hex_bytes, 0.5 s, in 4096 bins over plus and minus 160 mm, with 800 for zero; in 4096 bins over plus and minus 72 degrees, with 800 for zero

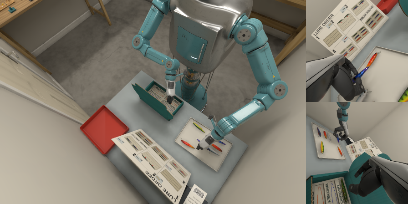R 15 870 394, -14 97 -22, -8 -23 -97, 14, tips 15 27 124, 15 67 125, 6 43 74. L 198 941 125, 2 100 -2, 76 0 65, 4, tips 18 -33 106, 18 -60 107, 6 -44 67. Base. Camera 1005, -10 91 40, 99 11 0

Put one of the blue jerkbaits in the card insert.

8907A565F81C9945A4DAC800800800800800800800800800E1FA646CB74472EC06FFA8017F27FF80E8187F98008017F1800800800
